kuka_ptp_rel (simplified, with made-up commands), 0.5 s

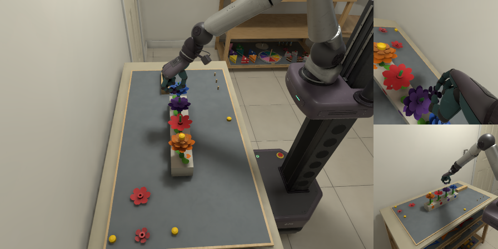R joints -16 37 -24 95 -118 -28 112, 634 36 204, -1 0 -100, 95 31 -1, 5, tips 18 32 107, 18 60 108, 6 44 67, -10 41 60, -21 40 54. Torso joints 728. Base. Camera 646 812 819, -6 -69 -72, -100 6 2

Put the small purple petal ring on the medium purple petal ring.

PTP_REL {A1 3.12, A2 -1.92, A3 5.77, A4 5.22, A5 7.29, A6 5.24, A7 -11.04}
GRIP(0.0)
